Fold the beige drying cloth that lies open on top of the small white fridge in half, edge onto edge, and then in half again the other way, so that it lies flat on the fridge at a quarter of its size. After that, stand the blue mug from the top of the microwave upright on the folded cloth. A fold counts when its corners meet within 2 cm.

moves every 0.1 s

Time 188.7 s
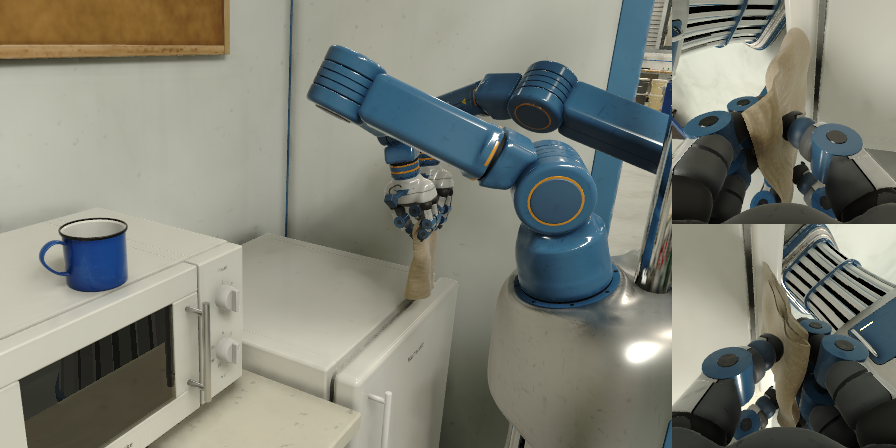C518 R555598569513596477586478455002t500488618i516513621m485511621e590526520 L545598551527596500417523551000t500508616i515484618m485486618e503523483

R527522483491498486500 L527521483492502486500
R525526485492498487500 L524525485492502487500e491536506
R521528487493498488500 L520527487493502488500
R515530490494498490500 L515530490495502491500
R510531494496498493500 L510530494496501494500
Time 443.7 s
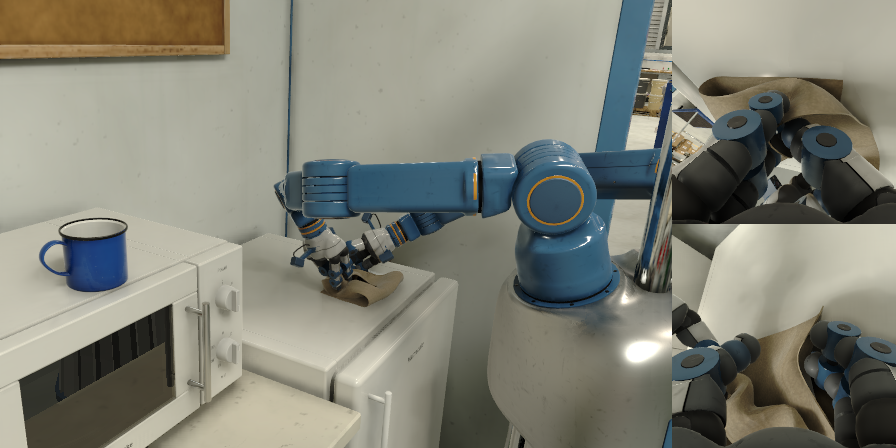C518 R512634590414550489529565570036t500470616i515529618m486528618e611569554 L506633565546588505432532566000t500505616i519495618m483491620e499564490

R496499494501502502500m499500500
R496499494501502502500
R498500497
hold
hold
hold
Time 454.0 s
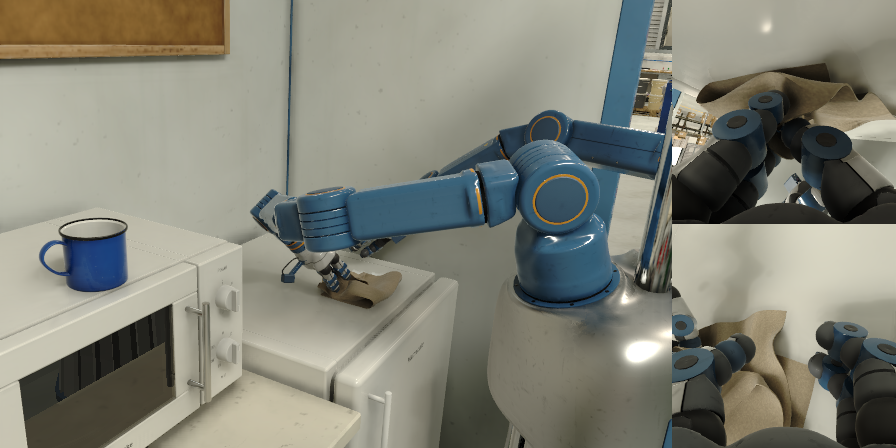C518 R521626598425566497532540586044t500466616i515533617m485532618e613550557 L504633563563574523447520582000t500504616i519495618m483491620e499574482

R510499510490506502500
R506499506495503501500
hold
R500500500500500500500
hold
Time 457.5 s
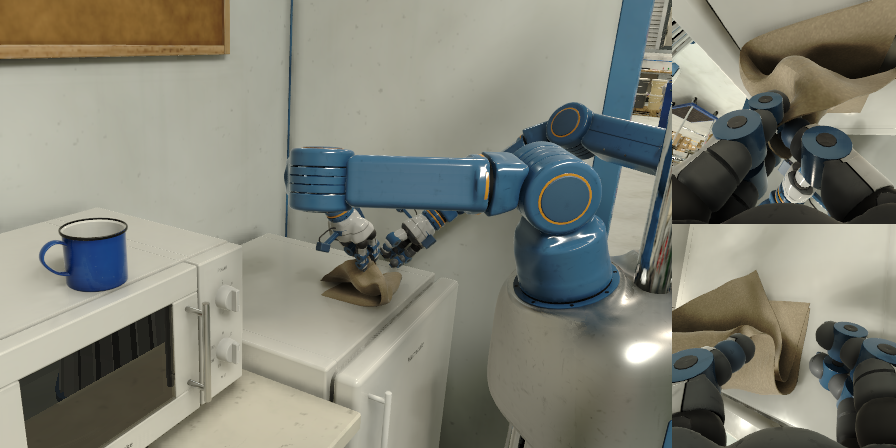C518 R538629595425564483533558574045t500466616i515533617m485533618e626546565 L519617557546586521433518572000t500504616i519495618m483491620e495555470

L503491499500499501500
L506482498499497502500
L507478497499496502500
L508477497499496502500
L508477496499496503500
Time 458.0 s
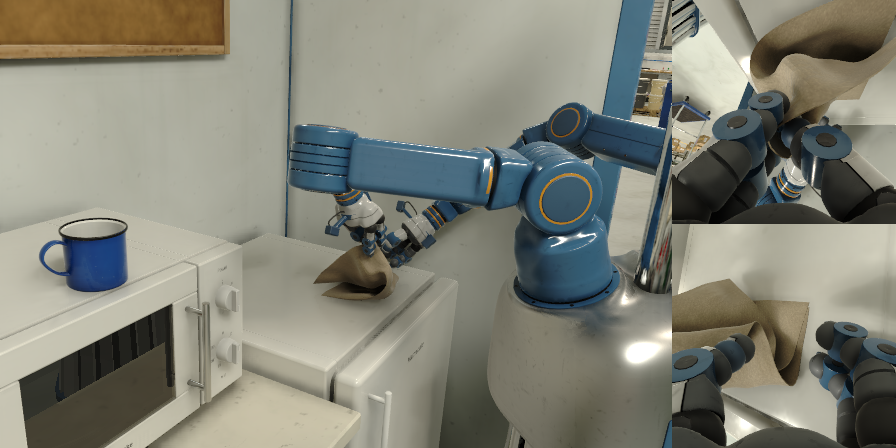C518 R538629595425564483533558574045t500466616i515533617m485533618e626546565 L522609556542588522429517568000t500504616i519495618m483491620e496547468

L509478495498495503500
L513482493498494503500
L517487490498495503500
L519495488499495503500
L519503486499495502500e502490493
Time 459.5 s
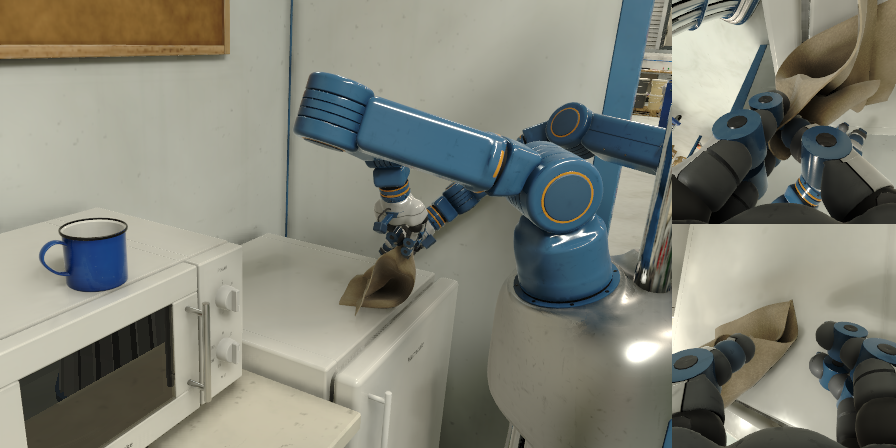C518 R538629595425564483533558574045t500466616i515533617m485533618e626546565 L540605546529593523416513553000t500504616i519495618m483491620e499529465

hold
hold
hold
hold
hold
R496497497504498496500t500499500i500501500m500501500 L498500495
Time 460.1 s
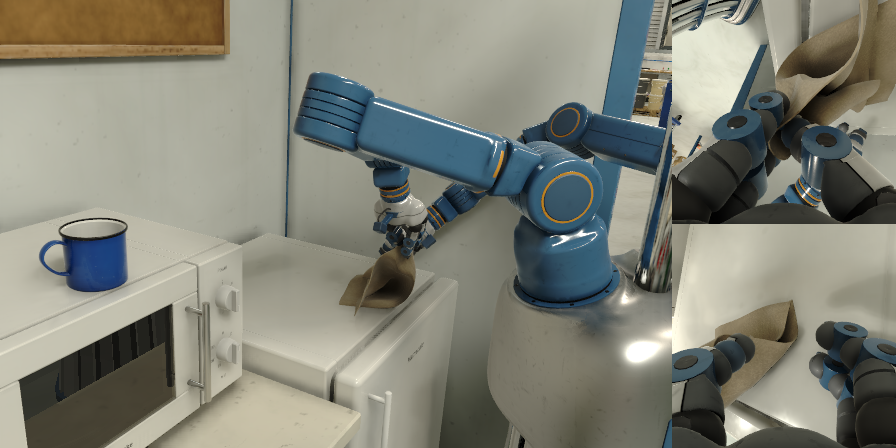C518 R538629595426565484534557575045t500466616i515533617m485533618e626546565 L540605545529593522416513553000t500504616i519495618m483491620e499530465

R492494495508496491500t500496500i500504500m500504500 L496500491
R490491494511494489500 L495499489
R489490494512494488500 L495499489
R489492494512494487500 L496499490
R489493495512493488500t500499500e468487473 L496500491
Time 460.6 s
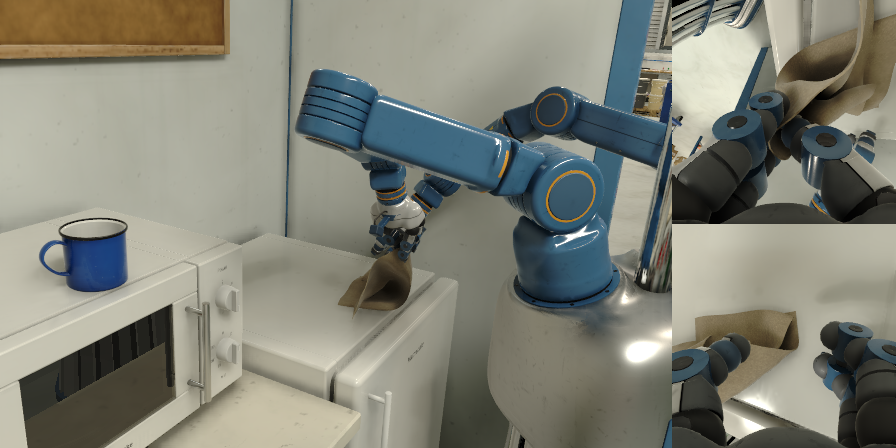C518 R533625592441580491534535587052t500462616i515537617m485536618e613537556 L538605540529593522416513553000t500504616i519495618m483491620e499528459

R488495494513493488500e466492471 L495500490
R487498493513494487500e465498468 L495500490
R486502493513494487500e465507467 L495500490
R486505494512493488500e471514470 L496499491
R487505495511494489500e476517473 L496499491
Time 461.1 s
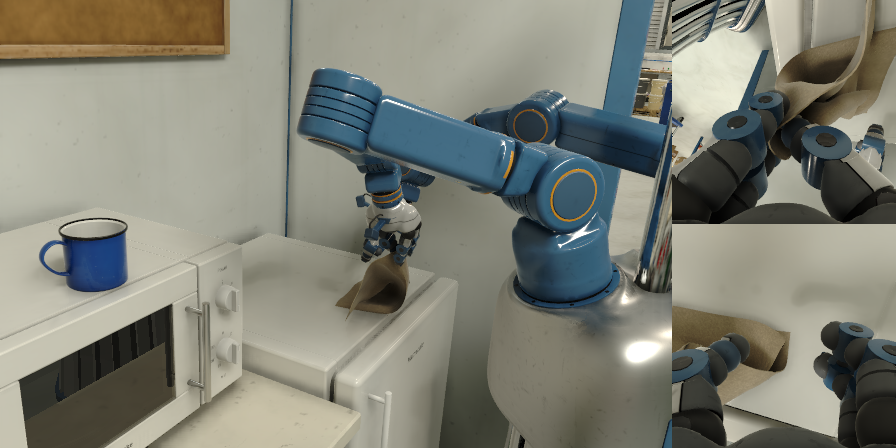C518 R525625588462592507526503597053t500462616i515537617m485537618e596538538 L535605535529593523416513553000t500504616i519495618m483491620e500527453

R490505495509496491500e480517477 L496500492
R494503496505498495500 L498500495
hold
hold
hold
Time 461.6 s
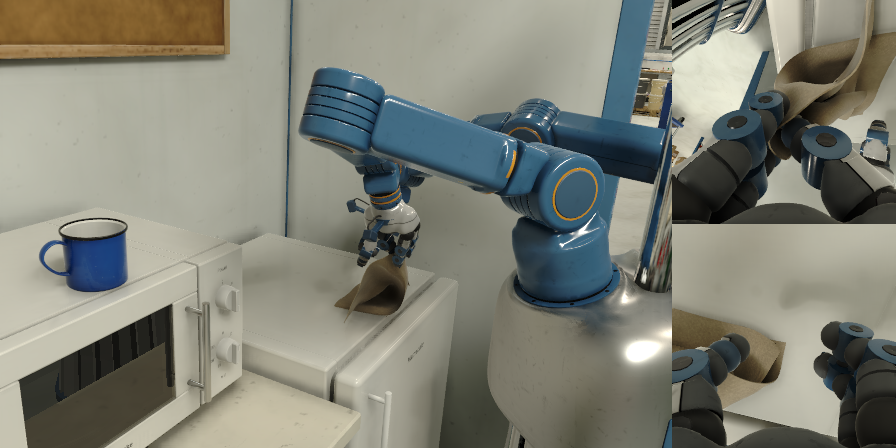C518 R523626587468594513523495597053t500462616i515537617m485537618e591542532 L534605533529593522416513553000t500504616i519495618m483491620e501527450

hold
hold
hold
R504504496498504497500 L500500500
R507508491496508493500 L500501501
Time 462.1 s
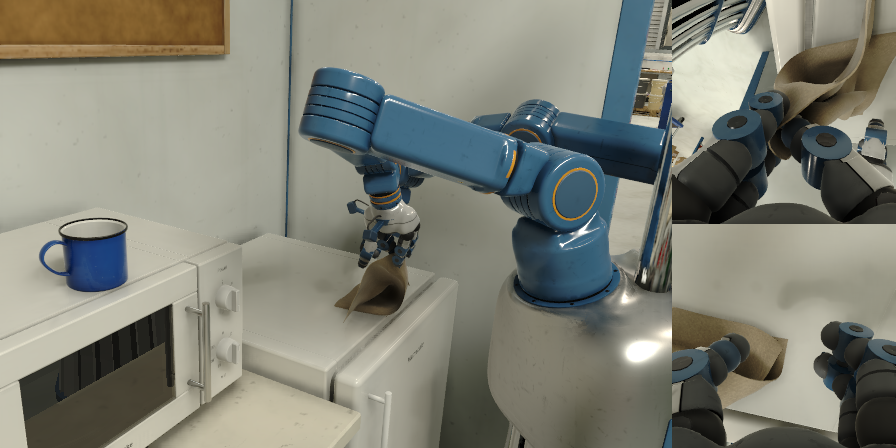C518 R524627586471595512527496596053t500462616i515537617m485537618e591543531 L534605533529593522416513553000t500504616i519495618m483491620e501527450

R508511488495510491500 L500502501
R508512489495511491500 L500501501
R506515491496508493500 L500501501
R502516493497505496500 L500501501
R500515496 L500501501
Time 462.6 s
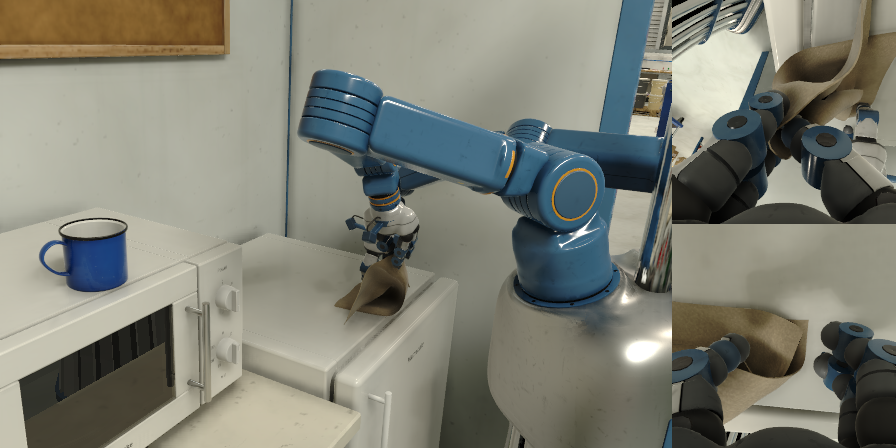C518 R527635581485598508540498591053t500462616i515537617m485537618e589552530 L534606534529593522416513553000t500504616i519495618m483491620e501528451

R499513498 L501501501
R500511499 L501501501
R500509499 L501501501
R500505499 L500501501
hold
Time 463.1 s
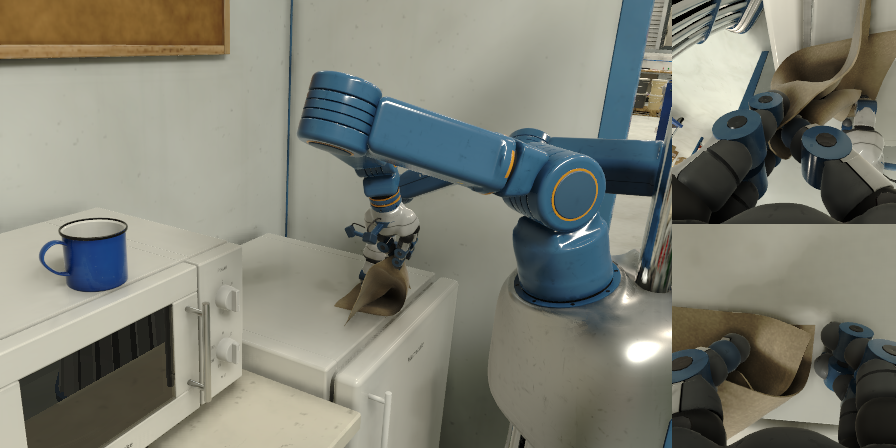C518 R527639581485598509540498592053t500462616i515537617m485537617e590556530 L534607534529593523416513553000t500504616i519495618m483491620e500528452

R500504500
hold
hold
Rm500501500
R500504499t500502500i500498500m500497500
R500504498499500501500t500508500i500492500m500492500
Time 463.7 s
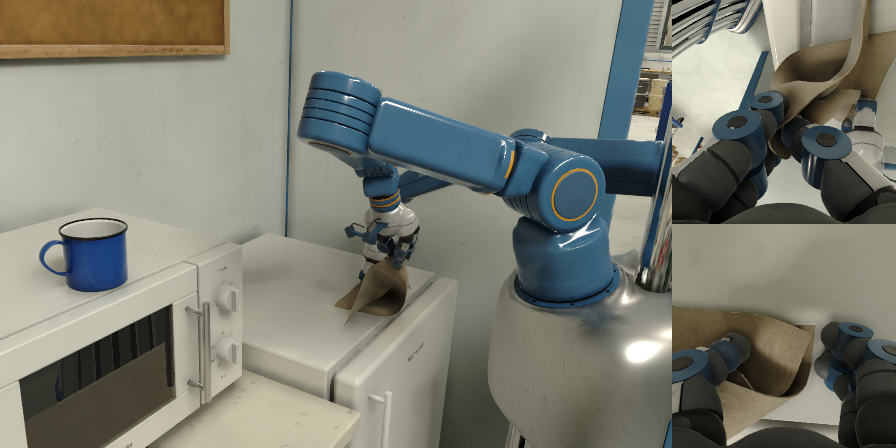C518 R527639581485598508540498592052t500462616i515536617m485537617e590556530 L534607534529593523416513553000t500504616i519495618m483491620e500528452

R499504497i500493500m500493500
R498504496499500500500t500504499i500497499m500496499
R498504495t500509497i500493498m500491498
R499504496t500514494i500489496m500487496
R499503496i500489497
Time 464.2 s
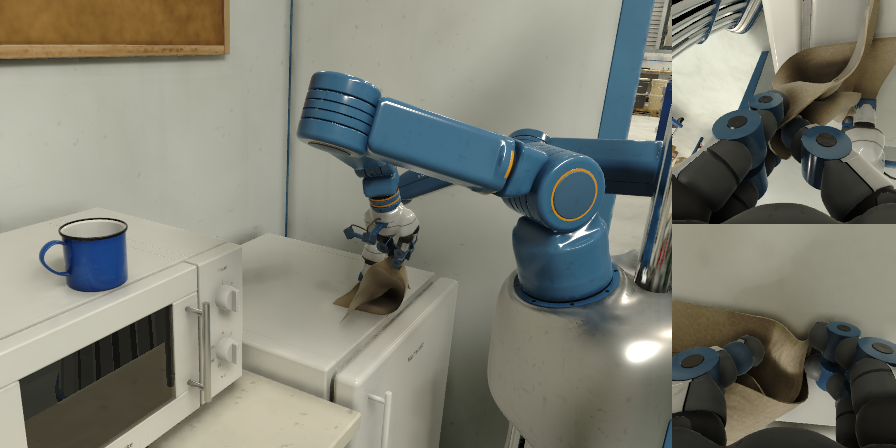C518 R526639579485599508540499592028t500476612i515526615m485526615e589556530 L534607534529593523416513553000t500504616i519495618m483491620e500528452

R498502496t500510496i500491497m499490497
Ri500493499m499493499
R499500498t500504500i500495499m500495499
Rt500502501i500497500m500497500
Rt500498503i500501502m500500502
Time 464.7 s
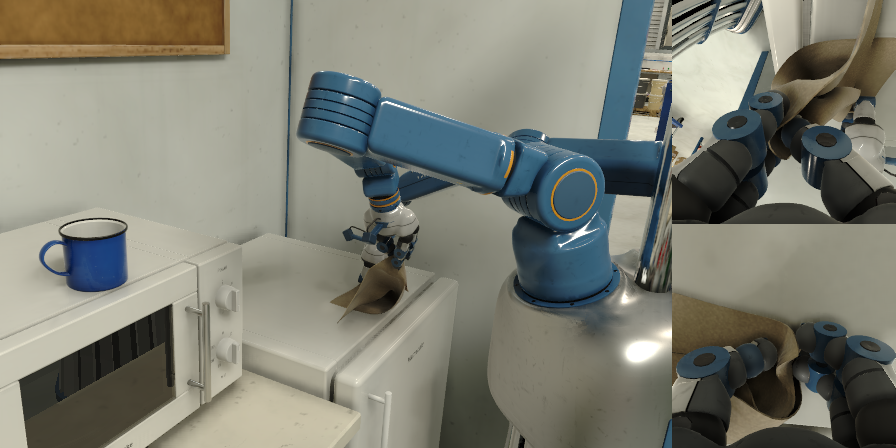C518 R525640578485599507540499592012t500483610i515518613m485518613e589556529 L534607534529593522416513553000t500504616i519495618m483491620e500528452

Rt500495504i500504503m500503503
Rt500494504m500504503
Rt500496503
Rm500503502
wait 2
Rt500498501
Rt500499501i500499500m500501501
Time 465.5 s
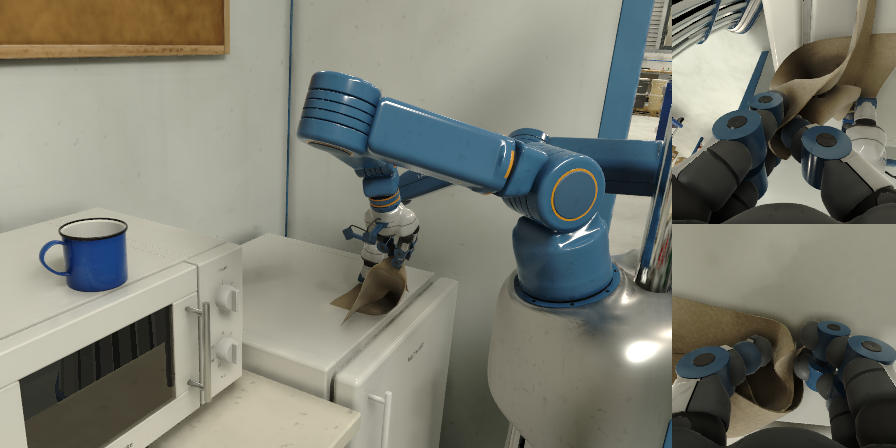C518 R525639578484598507540500592018t500480614i515521616m485519615e589556529 L534607534529593523416513553000t500504616i519495618m483491620e500528452

R501502500501500500500t500504498i500495498m500497499
R501502500502500499500t500509495i500491496m500493497
R500502500503501498500t500511494i500489495m500491496
R500501500504501498500t500509495
R500500500504501498500m500494497
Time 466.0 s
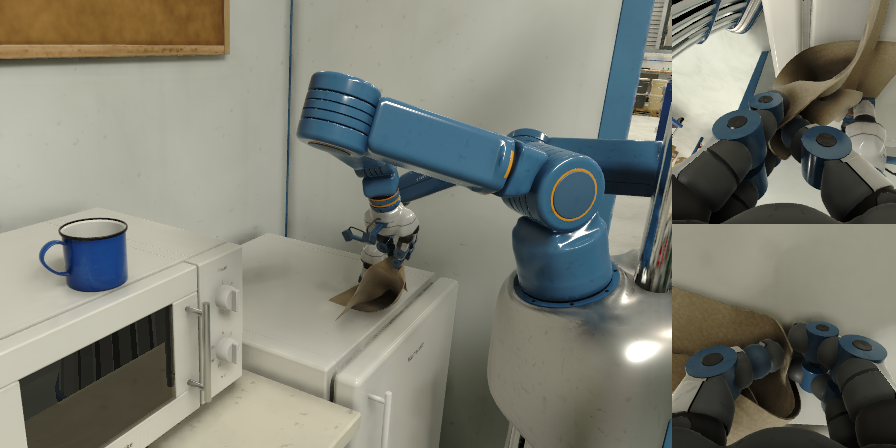C518 R525640578486598512541495591002t500489609i515512612m485513613e588556527 L534607534529593522416513553000t500504616i519495618m483491620e500528452

R500499499504501498500t500500501i500499501m500498500
R500499499504500498500t500496504i500503503m500502502
R500499500504500498500
R500500500503501499500t500498502i500501501m500501501
R500499499502501499500m500499500
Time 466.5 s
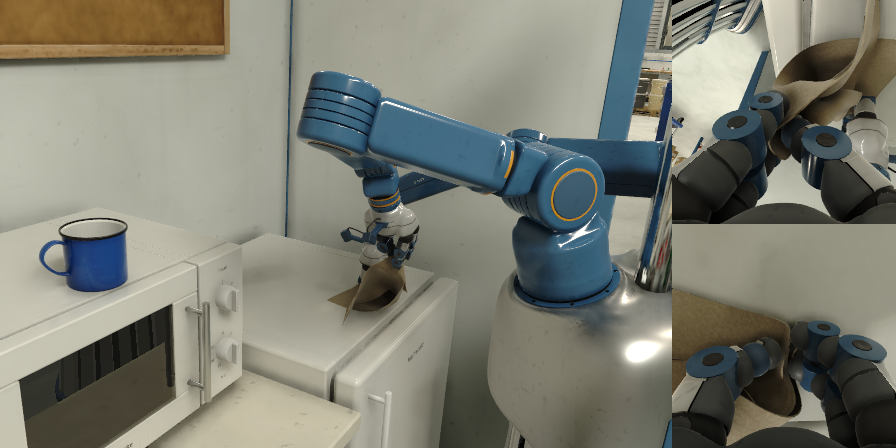C518 R525639578489598519542487590005t500487612i515514615m485514615e586556523 L534607534529593522416513553000t500504616i519495618m483491620e500528452

Rt500501500i500498499
R500499500t500500501i500499500
hold
hold
Rt500501500i500499500m500499500
hold
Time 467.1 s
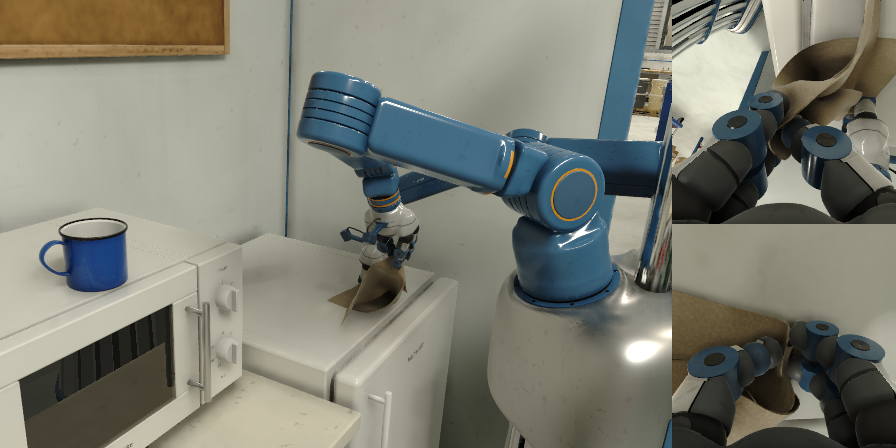C518 R525639578490598520542486590004t500487613i515513615m485513615e586556523 L534607534529593522416513553000t500504616i519495618m483491620e500528452

hold
Ri500499500m500499500
Rt500501500
Rm500499500
R500499500i500499500
R500498500m500498500
R500497500t500501499i500498499
R500496499
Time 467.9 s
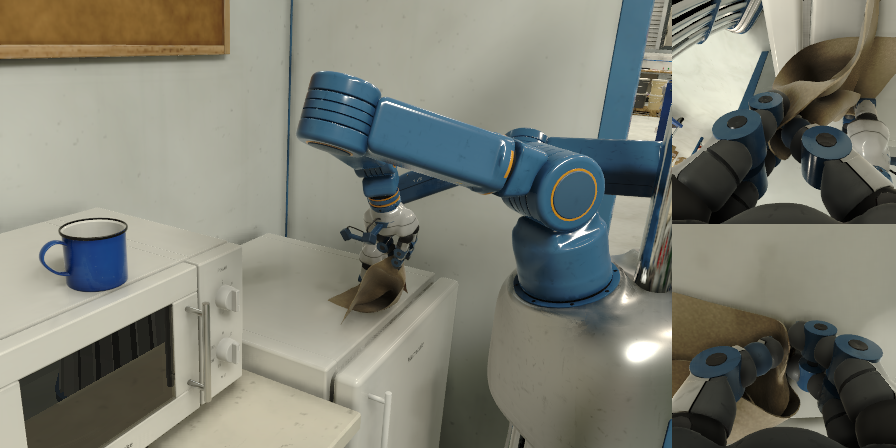C518 R525638578490598520542486590002t500488613i515512615m485512615e586555523 L534607534529593522416513553000t500504616i519495618m483491620e500528452

R500494499t500502499
R500492500
R501491500
R501489500
R500488499
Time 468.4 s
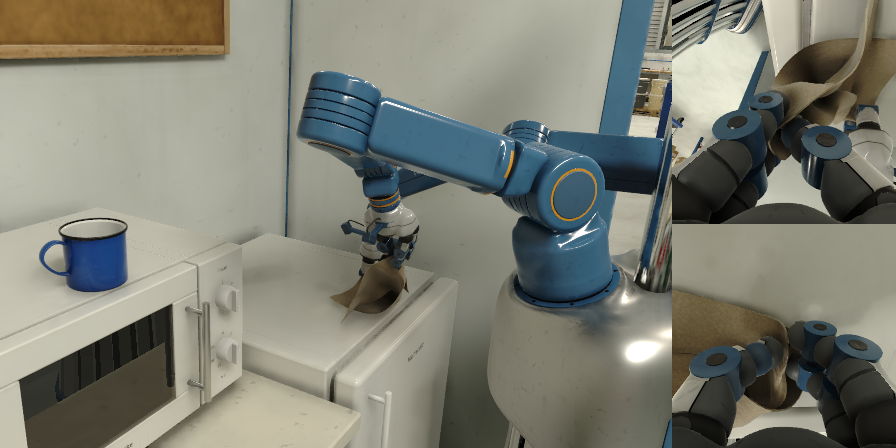C518 R525635578490598520542486590001t500488613i515512615m485512615e586551522 L534607534529593522416513553000t500504616i519495618m483491620e500528452

R500488499e498493493
R500490500
R500493500
R500496500m500498499
hold
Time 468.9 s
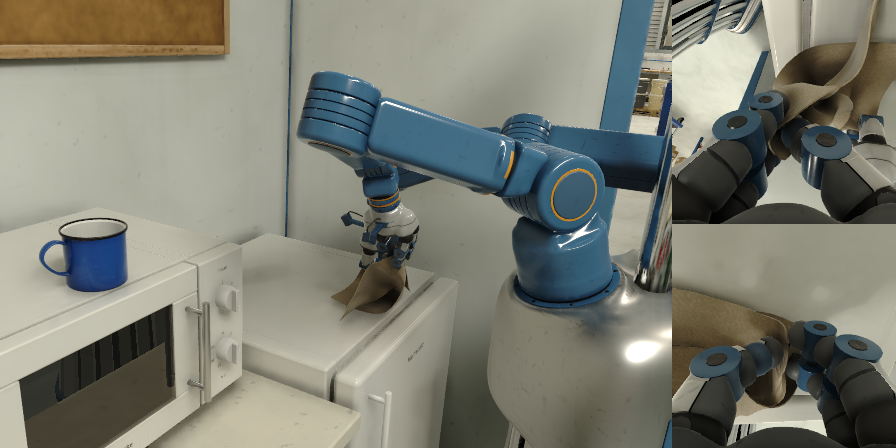C518 R525630578490598520542486590001t500488613i515512615m485512615e585548520 L534607534529593522416513553000t500504616i519495618m483491620e500528452

hold
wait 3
R500502500
R500505500t500496501i500504501m500504500
R500506500t500485503i500514503m500514502
R500506499t500478503i500522502m500522502
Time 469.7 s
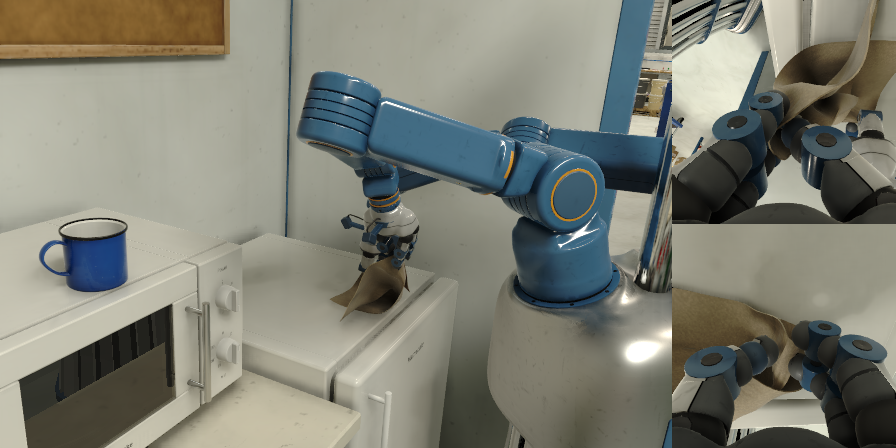C518 R525631578490598519542486590008t500484614i515515616m485515615e585550521 L534607534529593522416513553000t500504616i519495618m483491620e500528452

R500505500
Rt500485501i500514501m500515501
R501499500t500492500
R501495500500501501500
R504488504498506504500
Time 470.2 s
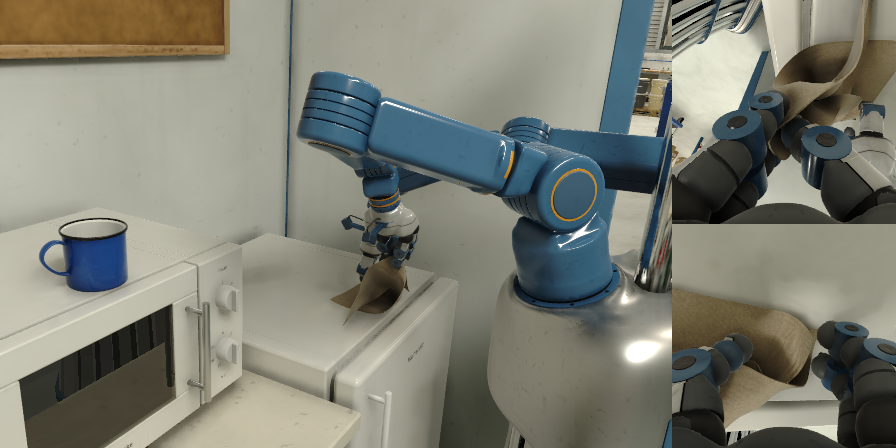C518 R526631578489598519544487589049t500464616i515534618m485535618e585550520 L534607534529593522416513553000t500504616i519495618m483491620e500528452

R508482509495512507500
R511479511493517510500
R513478511492521511500 L500498501500499500500
R512479509491523512500 L496490503499494501500
R512481506492523512500 L492481506499489501500e505486499
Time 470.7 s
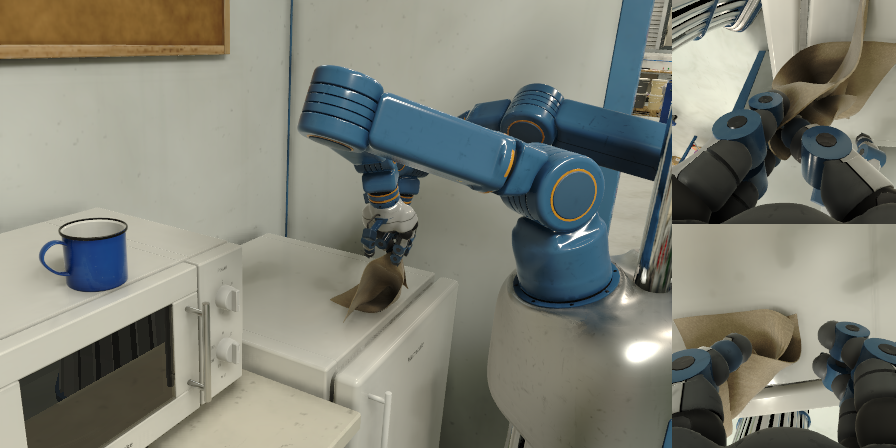C518 R531620584475596511573511567050t500463616i515535618m485536618e589535524 L533604535527593523413513548000t500504616i519495618m483491620e501527452

R511484503492524511500 L490476509499486502500e507481500
R510486502492524511500 L489474510498484502500e509477503
R510487501493524511500 L488473511498484502500e510476504
R510488500493525511500 L488472511498484502500
R509489499493525510500 L489472511498483502500
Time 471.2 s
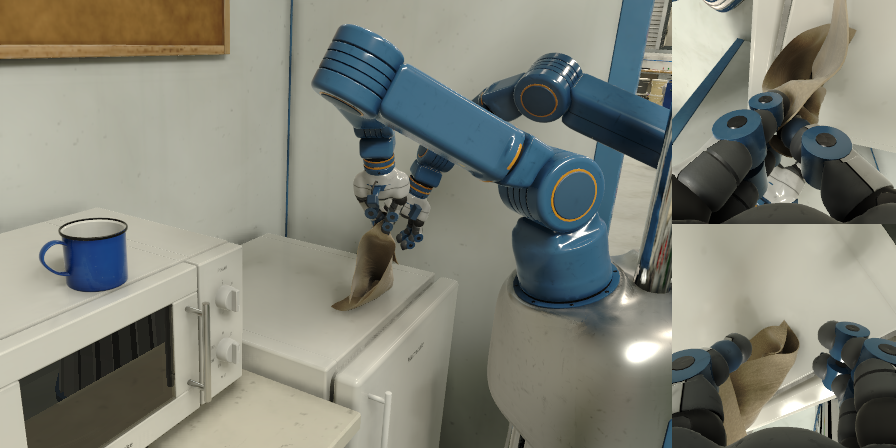C518 R537613585461591512590535524050t500463616i515535618m485536618e593522525 L526589541516595526402511519000t500504616i519495618m483491620e506515454

R509489499493525510500 L489473512498483502500
R509489499492525511500 L489475513498482502500
R509490499492524511500 L490476514498481502500
R509491498492524511500 L491477515498481502500
R509491496491524511500 L491478515497482502500e510484515
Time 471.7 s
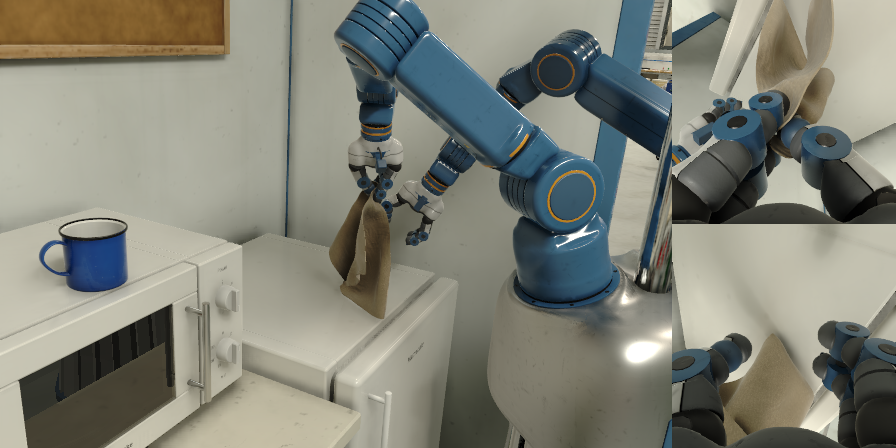C518 R541608585451585518583552480050t500463616i515535618m485536618e600511525 L521577548505596526401508487000t500504616i519495618m483491620e513502460

R509491496490523512500 L491479515497482502500e510487516
R508492495490523513500 L491480515498481502500e511487517
R507493494489522513500 L491480516498481503500e510488517
R507493492488521513500 L492479516498481503500
R506495491488521514500 L492480515498481502500
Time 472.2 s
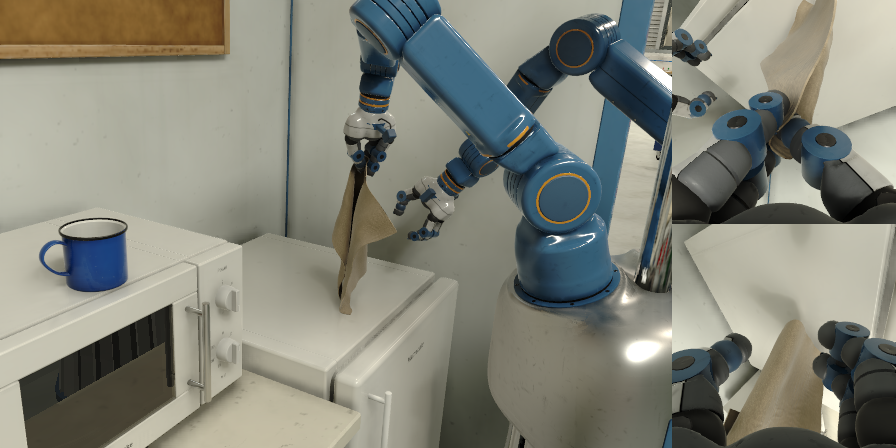C518 R546604581440576525548559434050t500463616i515535618m485536618e608503529 L515565557491598520413502450000t500504616i519495618m483491620e518495470

R506495491488521515500 L491480515498482502500
R506495490488520515500 L491480515498482502500
R506495490488520515500 L492480515498482502500
R504496489488520516500 L493483513498484502500
R504496488487519517500 L495487510498488502500
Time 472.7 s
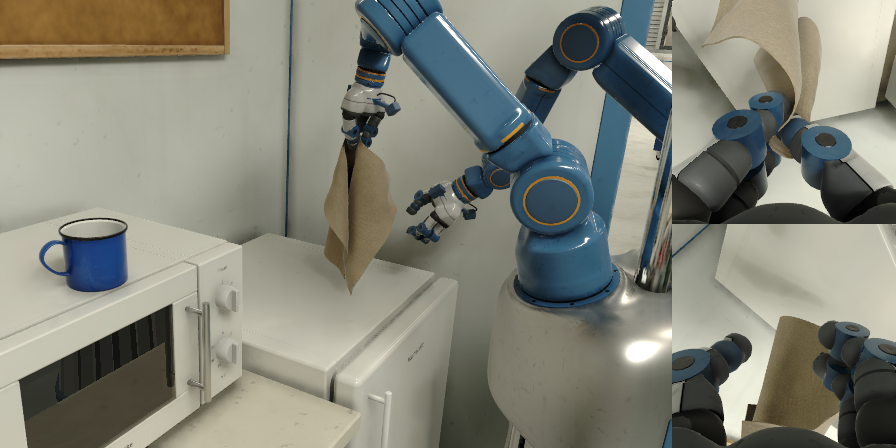C518 R549602576431565533502547411050t500463616i515535618m485536618e607500524 L511555565483598511434497425000t500504616i519495618m483491620e520494480

R503497486487518518500 L497493505499493501500
R502497484488518518500
R499497480489516519500
R495498477490514522500 L500499499
R491500474492512524500e485516496
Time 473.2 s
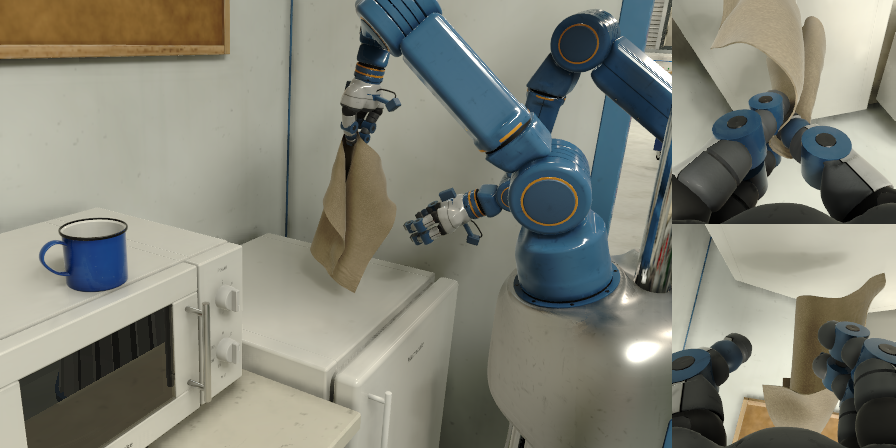C518 R549600565421545542461518409050t500463616i515535618m485536618e605501522 L510554565482598510437497422000t500504616i519495618m483491620e520495483

R489501472494509524500
R490500475496506520500
R493499482498505515500
R497500491
R499500497500500502500
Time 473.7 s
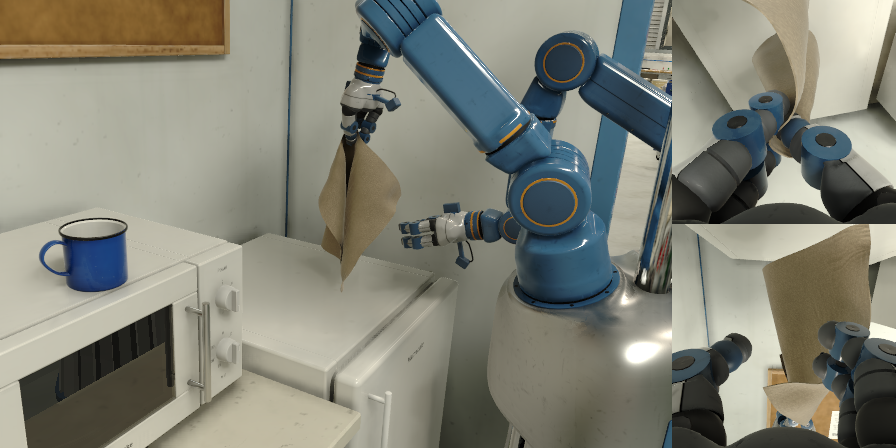C518 R546600556416526548451500413050t500463616i515535618m485536618e598510521 L510554566482598510437497423000t500504616i519495618m483491620e521495483

hold
hold
R500500500500500500500
hold
hold
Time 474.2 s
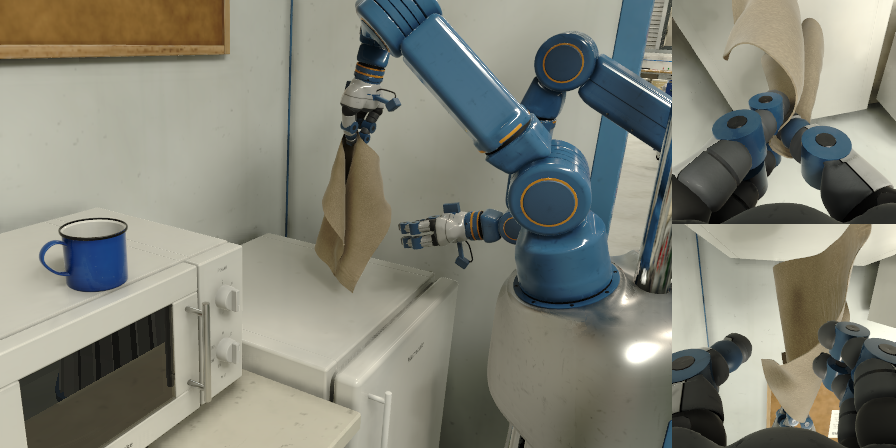C518 R546600556416526548451500413050t500463616i515535618m485536618e598510521 L510554566482598510437497423000t500504616i519495618m483491620e521495483

hold
hold
hold
hold
hold
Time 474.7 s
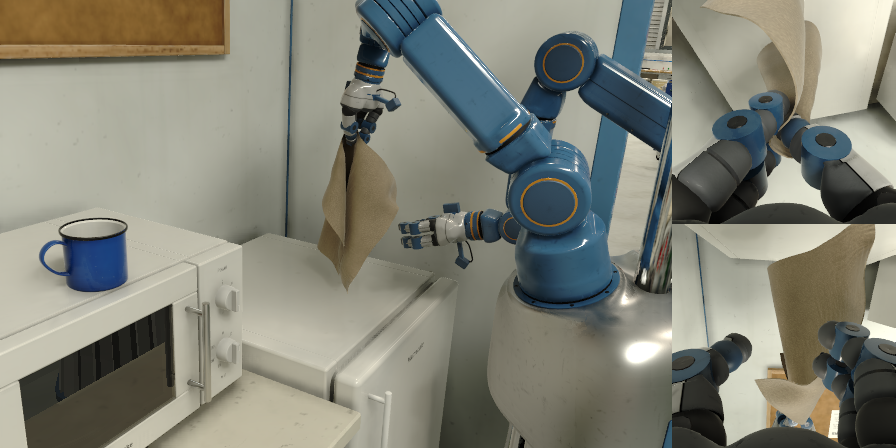C518 R546600556416526548451500413050t500463616i515535618m485536618e598510521 L510554566482598510437497423000t500504616i519495618m483491620e521495483

hold
hold
hold
hold
hold
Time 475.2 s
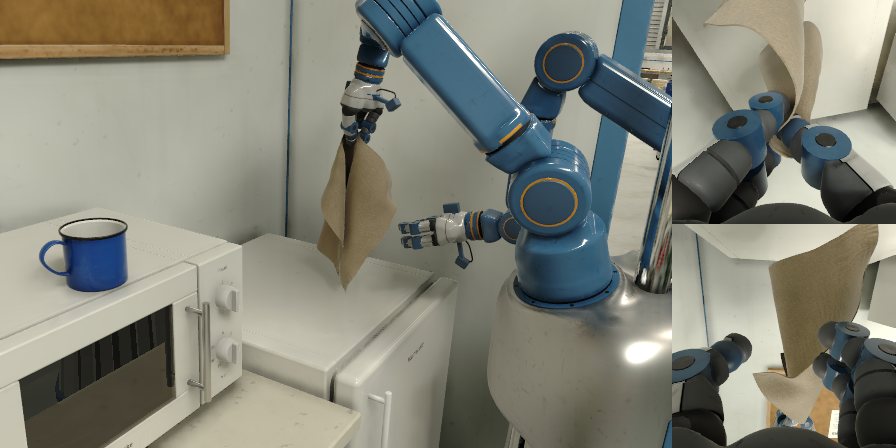C518 R546600556416526547451500413050t500463616i515535618m485536618e598510521 L510554566482598510437497423000t500504616i519495618m483491620e521495483

hold
hold
hold
hold
hold
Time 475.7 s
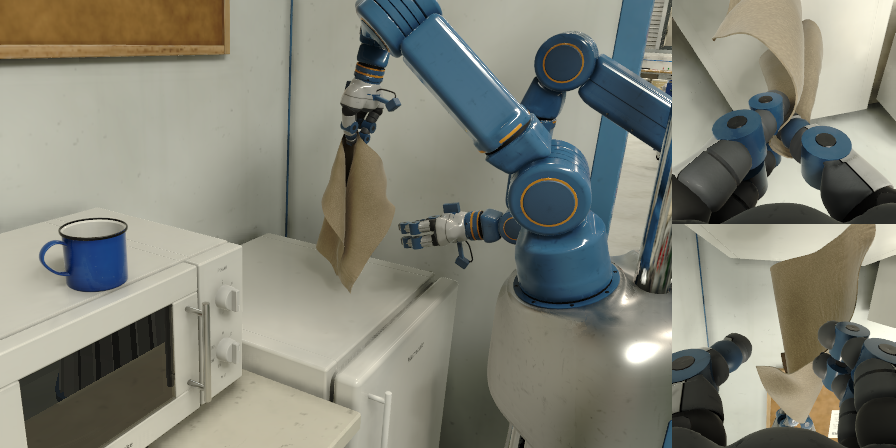C518 R546600556416526547451500413050t500463616i515535618m485536618e598510521 L510554566482598510437497423000t500504616i519495618m483491620e521495483

hold
hold
hold
hold
hold
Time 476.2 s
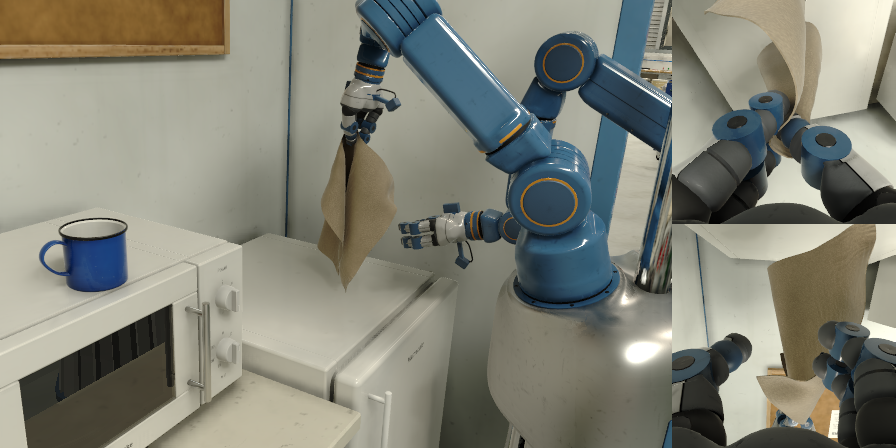C518 R546600556416526547451500413050t500463616i515535618m485536618e598510521 L510554566482598510437497423000t500504616i519495618m483491620e521495483

hold
hold
hold
hold
hold
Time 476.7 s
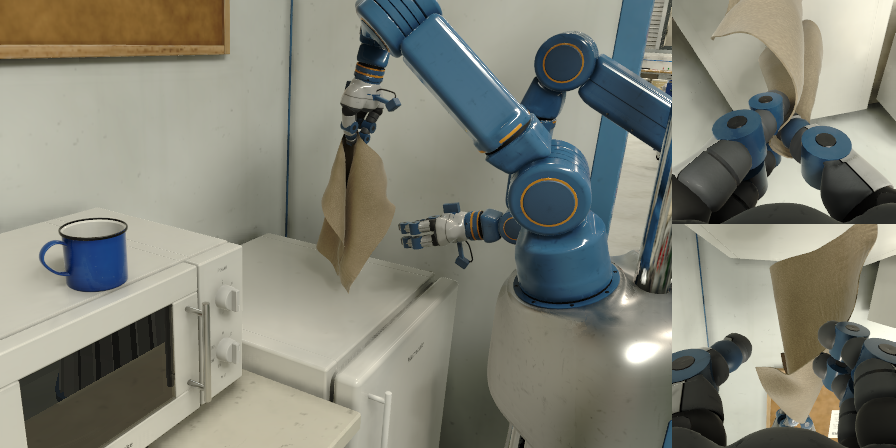C518 R546600556416526547451500413050t500463616i515535618m485536618e598510521 L510554566482598510437497423000t500504616i519495618m483491620e521495483

hold
hold
hold
hold
hold
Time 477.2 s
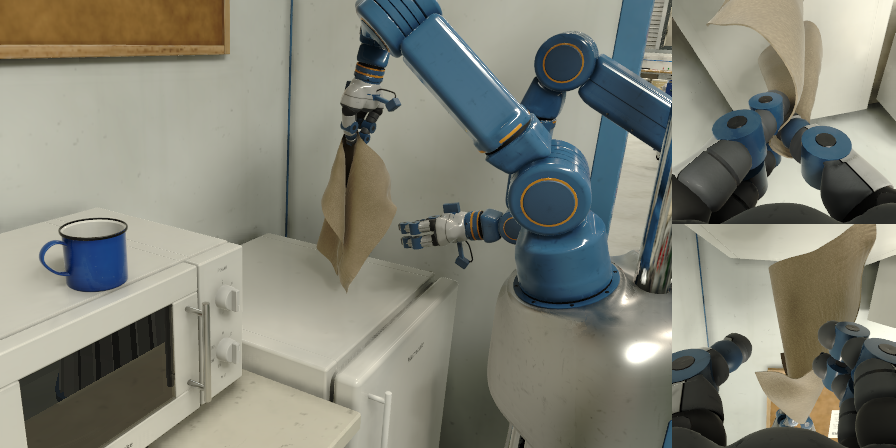C518 R546600556416526547451500413050t500463616i515535618m485536618e598510521 L510554566482598510437497423000t500504616i519495618m483491620e521495483

hold
hold
hold
hold
hold
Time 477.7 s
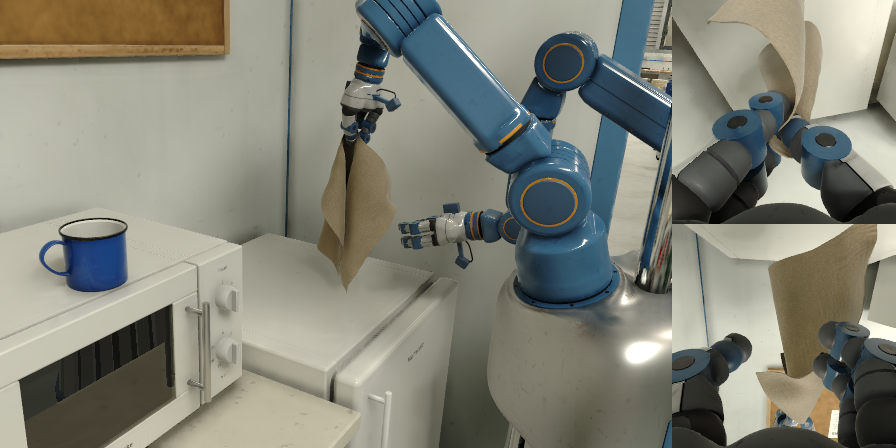C518 R546600556416526547451500413050t500463616i515535618m485536618e598510521 L510554566482598510437497423000t500504616i519495618m483491620e521495483

hold
hold
hold
hold
hold
hold
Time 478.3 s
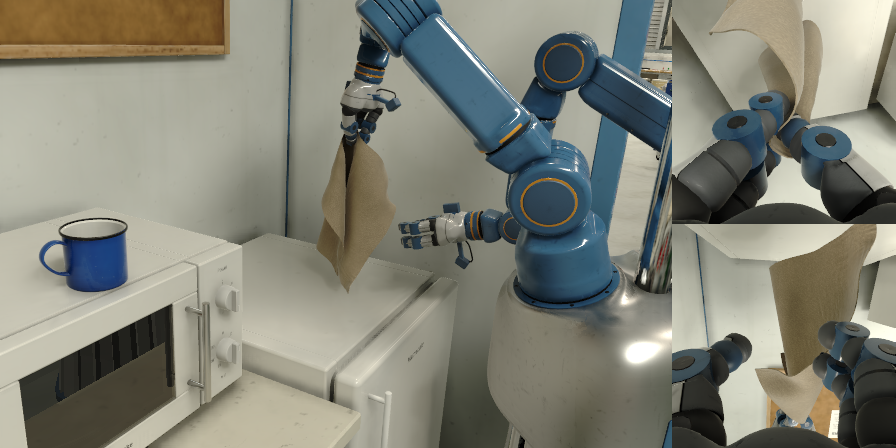C518 R546600556416526547451500413050t500463616i515535618m485536618e598510521 L510554566482598510437497423000t500504616i519495618m483491620e521495483

R500501499500500501500t500499500i500502500m500501500 L499498500499506501500
R500502498501500501500t500493500i500508500m500507500 L499496501498512502500
R500502498501500502500t500490500i500511500m500510500 L499496501498515502500
R500502497501500502500 L499496501498516502500
R500502498501500502500 L499495501498516503500e496504500
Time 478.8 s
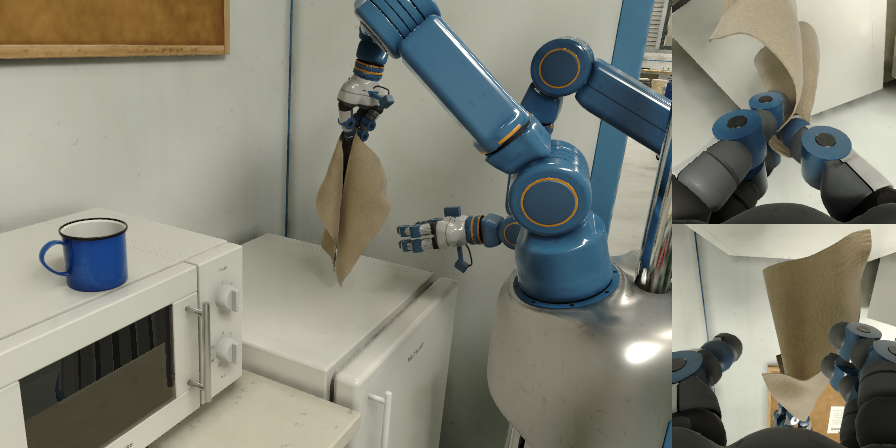C518 R546602555415523548451500413066t500455616i515544618m485544618e597512521 L509552566481598511420492440000t500504616i519495618m483491620e520495483

R500502498 L499495501498516503500e495504500
R500502498501500501500 L499496500497516502500
R500502497501500502500 L499496501497516502500
R500503497501500502500 L499495501498516502500
R500503498501500502500 L499495501498516502500
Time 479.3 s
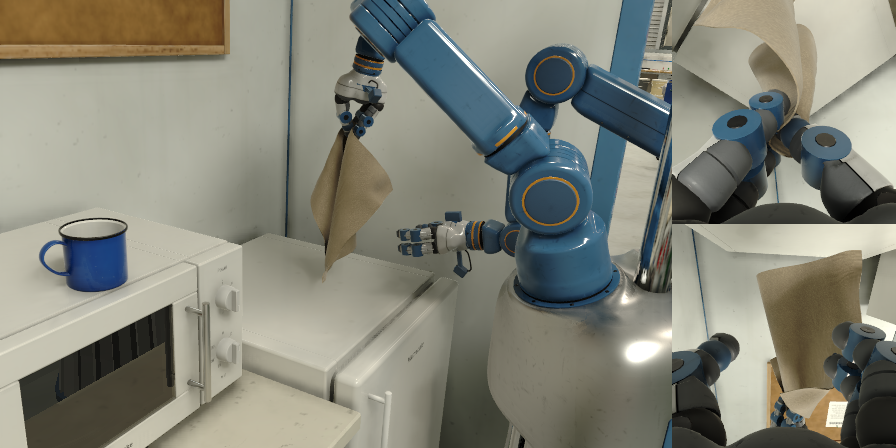C518 R546603554415520548451500413070t500453616i515546618m485545618e595515521 L509550567481597512407486465000t500504616i519495618m483491620e518497483

R500502498501500502500 L499496501498516502500
R500502498501500501500 L499496501498516502500
R500502498502500501500 L499495500498516503500
R500503498502500502500 L499495500498516503500
R500503498501500502500 L499496501498515502500
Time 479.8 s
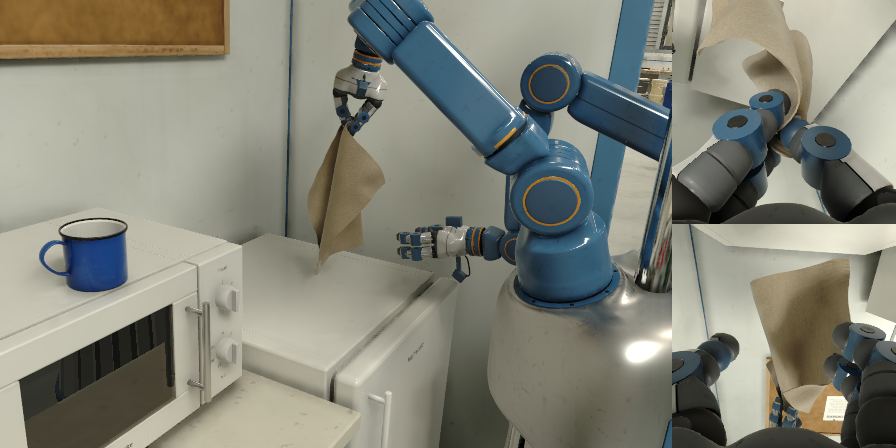C518 R545604553414516548451500413070t500453616i515546618m485545618e593519521 L508547567481597514402481495000t500504616i520496618m483491620e518498482

R500503498501500502500 L499496501498515502500
R500502497501500502500 L499495501498516502500e496505501
R500502497501500502500 L499495501497516503500
R500502498 L499496501497516503500
R500502498501500501500 L499495501498516502500
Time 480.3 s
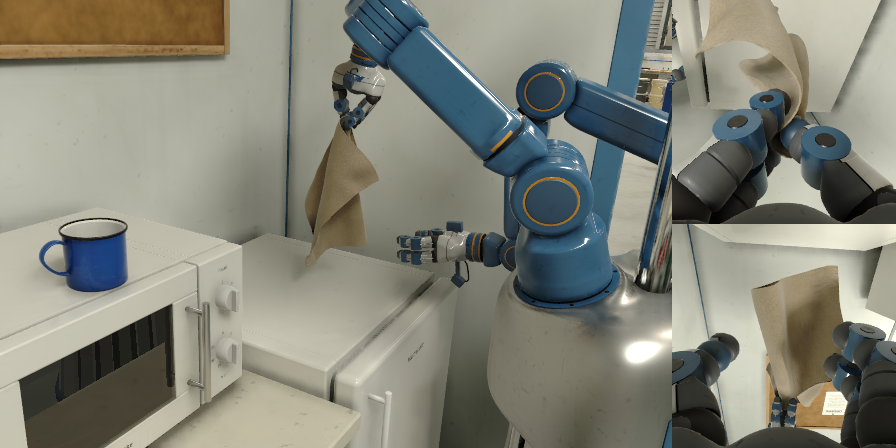C518 R545606552414512549451500413070t500453616i515546618m485545618e592522521 L507545568481597515406478525000t500504615i520496618m483491620e516499483

R500502498501500502500 L499495501498516502500
R500502498 L499495501498516502500
R500502498501500501500 L500496501498516502500
R500502498501500501500 L499496501498516502500
R500502498501500501500 L499496501498516503500
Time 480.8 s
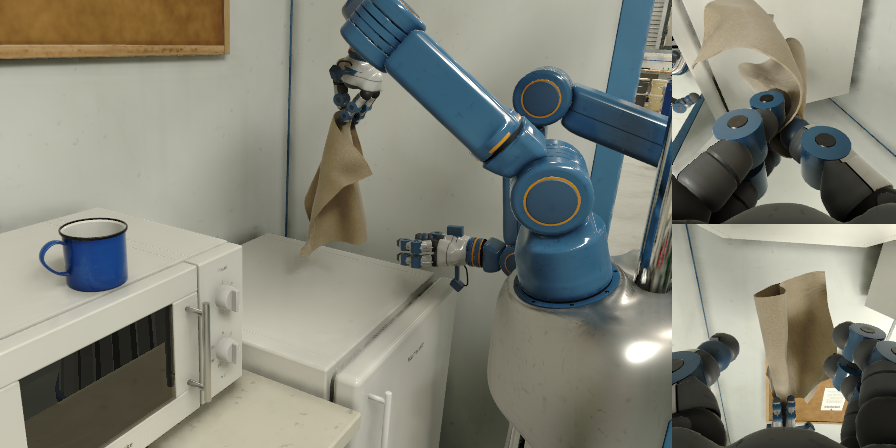C518 R545607551413509549451500413070t500453616i515546618m485545618e590525521 L507543569483597517421476556000t500503615i520496617m483491620e515501483

R500501498501500501500 L499495500498515503500
R500501498501500502500 L499495500498514502500
R500502498 L499497500498512501500
L500498501499507501500e497505502
hold
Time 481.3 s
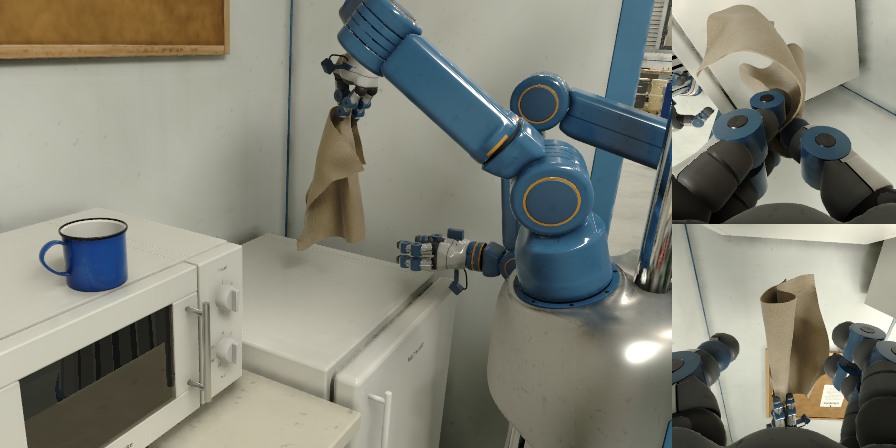C518 R545608550413507549451500413070t500453616i515546618m485545618e589527521 L506541569483597518435476572000t500503615i520496617m483491620e514502483

hold
L500500499
L500500499
hold
hold
